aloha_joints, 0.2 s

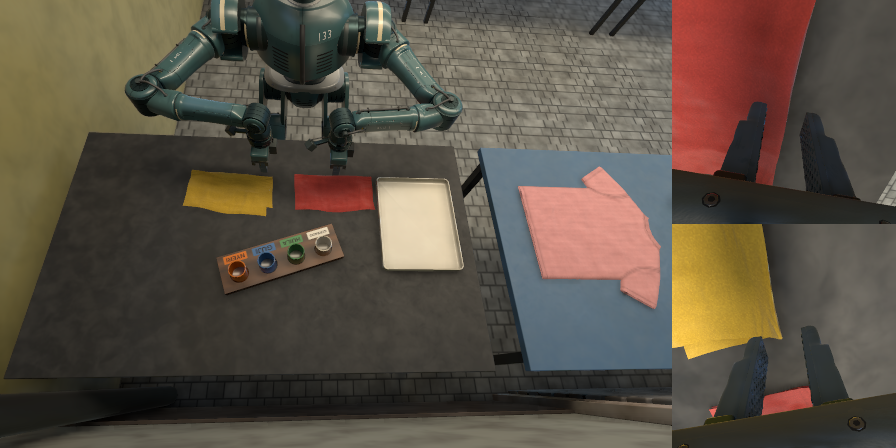R joints 85 38 -86 118 -93 94 -9, 380 -113 874, 0 -1 -100, -100 2 0, 27. L joints 84 37 -85 117 87 -94 -11, 381 111 874, 0 0 -100, -100 1 0, 27. Torso joints 312. Base. Camera 995 28 1796, -41 8 -91, 1 100 8
[1.472, 0.652, -1.477, 2.046, 1.516, -1.639, -0.196, 0.24, 1.485, 0.655, -1.492, 2.053, -1.623, 1.637, -0.160, 0.24, 0.312, 0.000, 0.000, 0.000]

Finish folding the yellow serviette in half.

[1.473, 0.478, -1.474, 1.957, 1.510, -1.645, -0.121, 0.27, 1.478, 0.833, -1.476, 2.116, -1.615, 1.637, -0.265, 0.27, 0.312, 0.000, 0.000, 0.000]
